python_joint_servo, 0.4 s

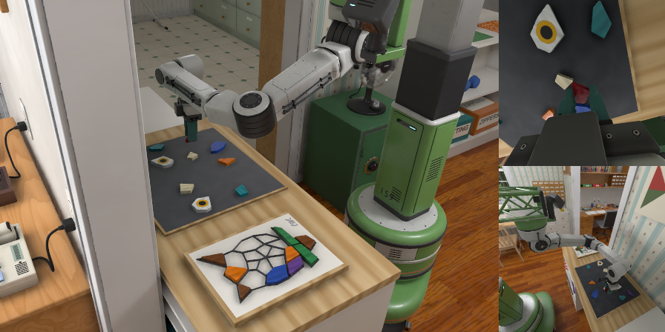R joints -15 71 89 98 -71 -93 -71, 699 -277 72, 1 -1 -100, -18 -98 1, 27. Torso joints 447. Base. Camera 1259 919 818, -46 -70 -55, -84 54 3
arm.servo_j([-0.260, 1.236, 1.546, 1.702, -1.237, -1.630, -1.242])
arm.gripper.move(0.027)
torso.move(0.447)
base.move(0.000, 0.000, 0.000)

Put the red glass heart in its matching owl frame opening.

arm.servo_j([-0.585, 1.263, 1.624, 1.879, -1.261, -1.615, -1.078])
arm.gripper.move(0.021)
